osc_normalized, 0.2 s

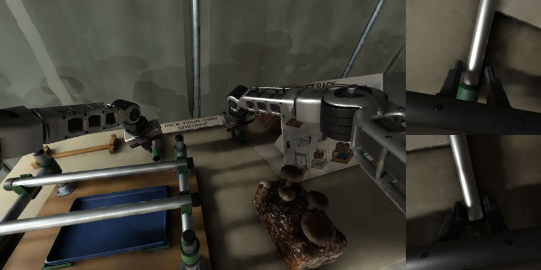R 652 -297 24, 31 -23 -92, 4 -96 26, 33. L 636 42 24, 31 -24 -92, 4 -96 26, 33. Base. Camera 125 -20 444, 78 -18 -60, -23 -97 0

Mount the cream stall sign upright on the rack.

[0.001, 0.000, -0.003, 0.000, 0.000, 0.000, 1.00, 0.000, -0.006, -0.002, 0.000, 0.000, 0.000, 1.00, 0.000, 0.000, 0.000]
